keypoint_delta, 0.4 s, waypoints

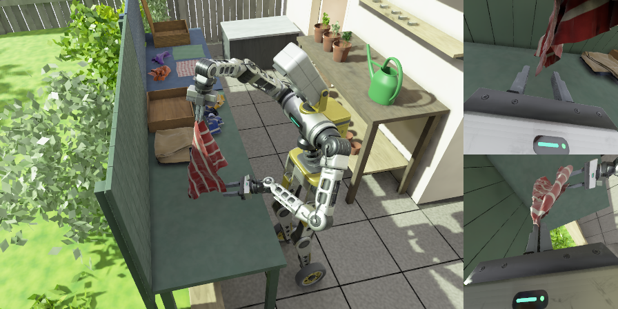R -151 762 1084, -21 97 -8, 97 19 -18, 2. L -60 1171 1064, -97 22 7, 7 0 100, 45. Base. Camera 2112, -2 66 75, 100 3 0

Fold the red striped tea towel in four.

R500500500505501500496499501 L494501501500500500499500500
